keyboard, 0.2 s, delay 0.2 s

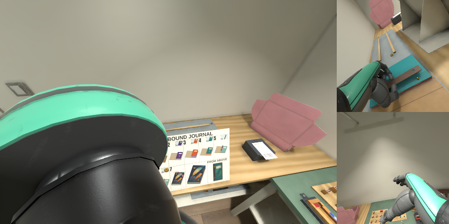R 546 -27 -248, 34 60 73, 94 -24 -24, 96, tips 15 -12 123, 21 106 124, 4 106 125, -13 107 122, -28 104 102. L -199 651 526, 9 99 -11, -97 7 -23, 5, tips 18 -32 107, 18 -59 108, 7 -44 65, -10 -41 57, -22 -41 52. Base. Head 58 38. Camera 693, 0 62 79, 100 0 0

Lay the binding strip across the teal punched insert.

L> a4 f2 k1 e1 j2 x5
